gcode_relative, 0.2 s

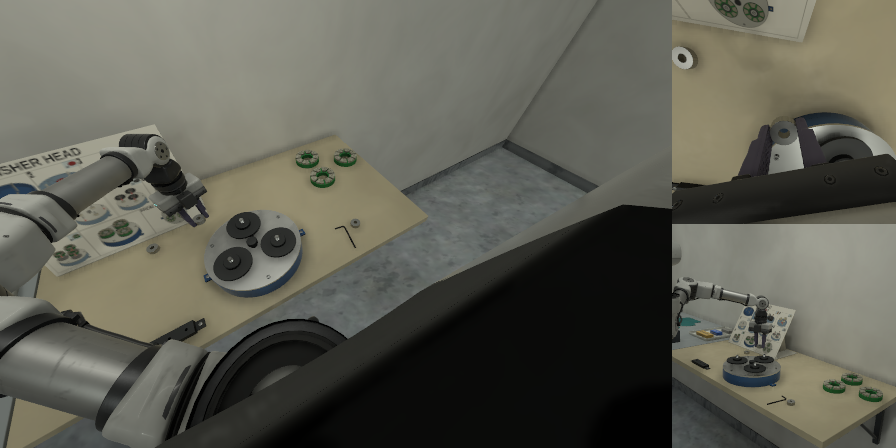R 786 124 101, 0 0 -100, 46 -89 0, 30. Base. Camera 236 -35 602, 54 -29 -79, -47 -88 0

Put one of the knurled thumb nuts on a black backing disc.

G91 G1 X-10.4 Y-21.3 Z6.9 A0.1 B-0.1 C16.9 S0.0
